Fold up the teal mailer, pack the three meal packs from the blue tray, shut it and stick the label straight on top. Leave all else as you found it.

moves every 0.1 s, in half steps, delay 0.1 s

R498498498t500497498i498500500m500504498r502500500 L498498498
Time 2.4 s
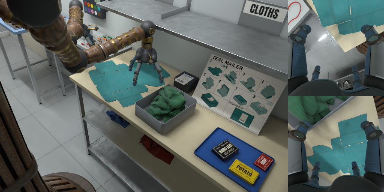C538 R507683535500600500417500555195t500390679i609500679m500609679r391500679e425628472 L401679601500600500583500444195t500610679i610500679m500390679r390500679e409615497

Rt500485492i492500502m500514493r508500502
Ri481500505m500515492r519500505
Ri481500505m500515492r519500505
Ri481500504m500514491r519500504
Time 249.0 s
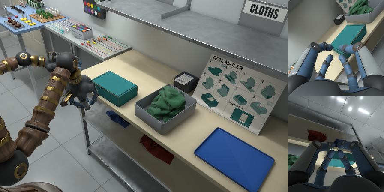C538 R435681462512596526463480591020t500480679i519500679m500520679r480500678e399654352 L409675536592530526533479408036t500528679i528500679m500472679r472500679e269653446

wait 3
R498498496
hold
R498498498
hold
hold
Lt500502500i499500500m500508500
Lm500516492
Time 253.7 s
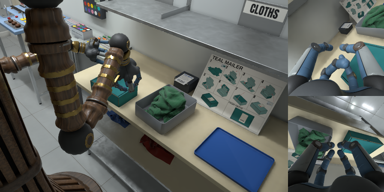C538 R492669484512596526465480592020t500480679i519500679m500520679r480500678e453641374 L468662558592531523530479407000t500530679i527500679m500526613r472500679e325640472

B521490499
B512495499
hold
hold
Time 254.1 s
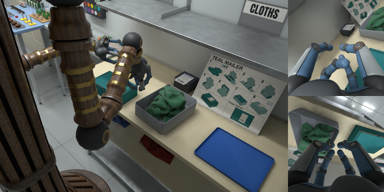C538 R498669486512596526465480592020t500480679i519500679m500520679r480500678e460641376 L475662561592531523530479407000t500530679i527500679m500526613r472500679e331640474

hold
hold
hold
Lt500490500
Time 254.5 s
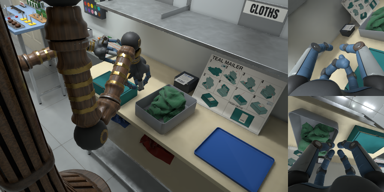C538 R497668486512596526465480592020t500480679i519500679m500520679r480500678e459641376 L473662561592530523530479407000t500530679i527500679m500526613r472500679e331640475

Lt500487500
Lt500479492
Lt500477488
Lt500477486
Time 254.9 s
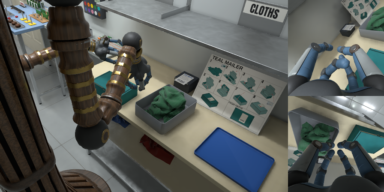C538 R498668486512596526465480592020t500480679i519500679m500520679r480500678e459641376 L474662561592530523530479407000t500511675i527500679m500526613r472500679e331640475

Lt500481488
Lt500482487
hold
L498498498t500492493
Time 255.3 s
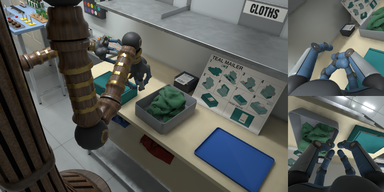C538 R498668486512596526465480592020t500480679i519500679m500520679r480500678e459641376 L474662561592530523530479407000t500488660i527500679m500525613r472500679e331640475

hold
Lt500495493
hold
Lt500495494
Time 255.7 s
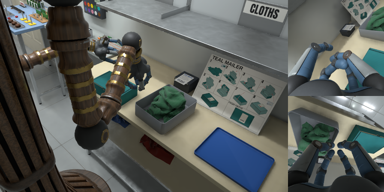C538 R498668486512596526465480592020t500480679i519500679m500520679r480500678e459641376 L474662561592530523530479407000t500484655i527500679m500523613r472500679e331640475

Lt500496494
L508502497
L523510492
L545520488498502502500
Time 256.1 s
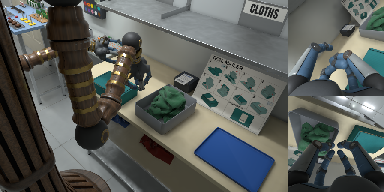C538 R498668486512596526465480592020t500480679i519500679m500520679r480500678e459641376 L475663560592530523530479407000t500483652i527500679m500524612r472500679e333640475

L570528485498504504500
L584534480496504504500t500497498
L591538479496502504500
L593538477496502504500t500497499
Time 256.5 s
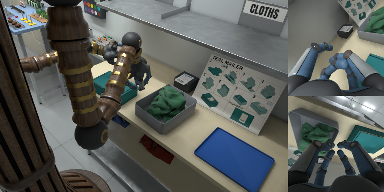C538 R498668486512596526465480592020t500480679i519500679m500520679r480500678e459641376 L491670557592533520528477407000t500483653i527500679m500524612r472500679e347643478

L591538479498504504500t500497499
L591538479498504504500t500497499
L590538481496504504500t500497497
L591538479495504506500t500495494
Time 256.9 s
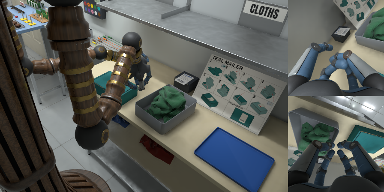C538 R498668486512596526465480592020t500480679i519500679m500520679r480500678e459641376 L514680552592535516525475407000t500484655i527500679m500523612r472500679e364643481

L591540479495502506500
L588538481498502504500t500496494
L584536480498504504500
L570530483498504504500
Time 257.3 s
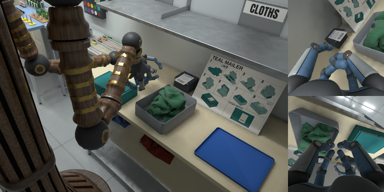C538 R498668486512596526465480592020t500480679i519500679m500520679r480500678e459641376 L535689547592538512524473407000t500483652i527500679m500523612r472500679e383640485

L549520489498502504500
L525510494
L508502497t500497498
hold
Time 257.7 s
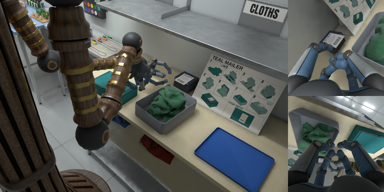C538 R498669486512596526465480592020t500480679i519500679m500520679r480500678e459641376 L542692546591540511523473407000t500483652i527500679m500524612r472500679e391638487

Lt500497498
Lt500497499
Lt500497499
hold
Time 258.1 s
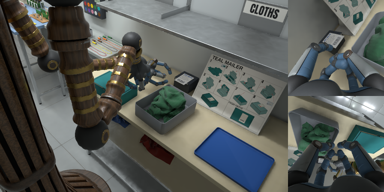C538 R498668486512596526465480592020t500480679i519500679m500520679r480500678e459641376 L542692546591540511523473407000t500484654i527500679m500524612r472500679e391638487

R496498500 L496496502t500496494
L494496501
Lt500496494
hold
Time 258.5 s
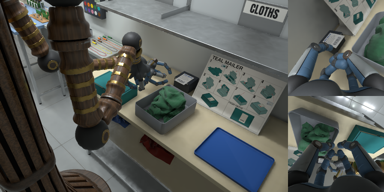C538 R498668486512596526465480592020t500480679i519500679m500520679r480500678e459641376 L542692546591540511523473407000t500483651i527500679m500523612r472500679e391638487

hold
L510506503500500498500t500497496m500502500
L523516506502500496500
L533524509507500495500
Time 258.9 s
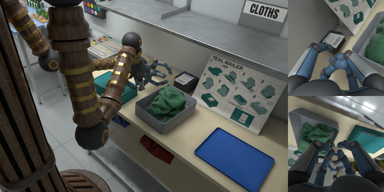C538 R498668486512596526465480592020t500480679i519500679m500520679r480500678e459641376 L545694547592538511523473406000t500482651i527500679m500524612r472500679e394636488

L537528510507500493500
L532520505
L524508502502500498500t500497497m500501501
L518500498t500497498
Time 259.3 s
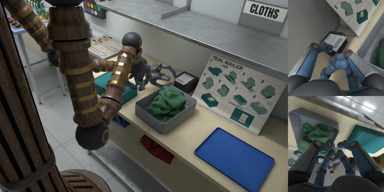C538 R498668486512596526465480592020t500480679i519500679m500520679r480500678e459641376 L552699548593535512522475406000t500483651i527500679m500525611r472500679e403632492

L515498495t500497499
L515498495t500496497
L515498495t500497496
L514498497t500497497
